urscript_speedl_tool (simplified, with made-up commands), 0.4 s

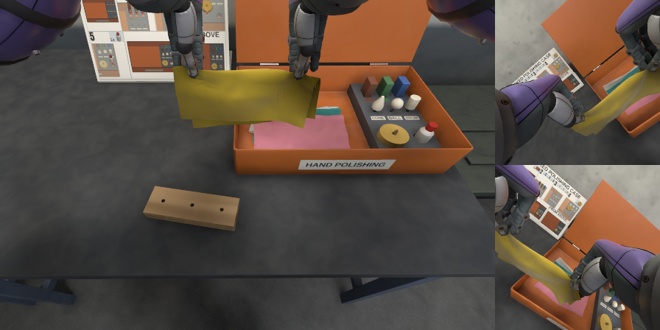R 78 202 341, 0 100 2, -8 -2 100, 0, tips 15 33 123, 20 46 124, 4 44 124, -13 46 122. L -84 201 341, 0 100 2, -9 2 -100, 0, tips 15 -36 124, 21 -49 125, 4 -48 124, -12 -46 122. Base. Head 0 54. Camera 440, 0 81 59, 100 0 0

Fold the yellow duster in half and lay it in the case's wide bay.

right: speedl(in_tool([0.000, 0.000, 0.000, 0.00, 0.00, 0.00]), a=5)
right: rq_move(255)
right: set_thumb([0.000, 0.000, 0.000])
right: set_index([0.000, 0.000, 0.000])
right: set_middle([0.000, 0.000, 0.000])
right: set_ring([0.000, 0.000, 0.000])
left: speedl(in_tool([0.000, 0.000, 0.000, 0.00, 0.00, 0.00]), a=5)
left: rq_move(255)
left: set_thumb([0.000, 0.000, 0.000])
left: set_index([0.000, 0.000, 0.000])
left: set_middle([0.000, 0.000, 0.000])
left: set_ring([0.000, 0.000, 0.000])
set_base([0.004, -0.122, -0.005])
set_head([0.00, 0.00])
